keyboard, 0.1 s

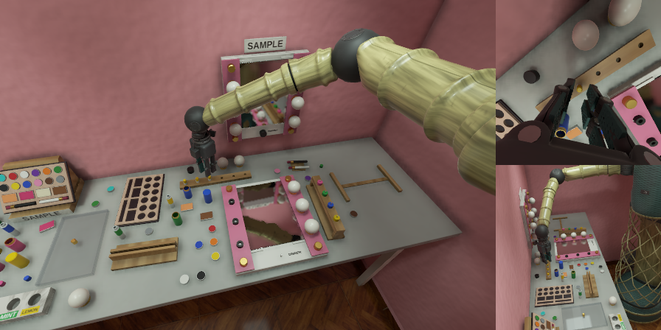R -164 660 625, 0 100 -1, 77 -1 -64, 24. Camera 1541, 0 72 70, 100 0 0

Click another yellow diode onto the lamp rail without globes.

> d1 f9 s1
